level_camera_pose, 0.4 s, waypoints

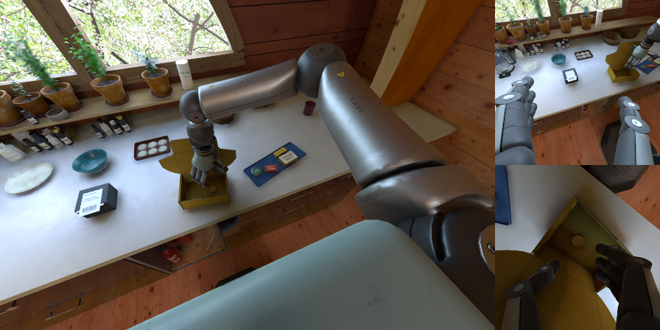R -148 541 381, -8 100 3, -55 -2 -84, 55, tips 0 -37 145, 23 36 147, 0 36 147, -23 36 147. L -506 231 -71, -7 52 85, 100 9 3, 126, tips 0 76 145, 23 -74 147, 0 -74 147, -23 -74 147. Base. Head -21 51. Camera 658, 0 78 62, 100 0 0
R463635345492600503445498416055t500500500i500500500m500500500r500500500 L374558232493552585600509503126t500500500i500500500m500500500r500500500 B500500500 E500500

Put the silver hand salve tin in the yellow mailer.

R488634347485597518469513406061t500497500i500503500m500503500r500504500
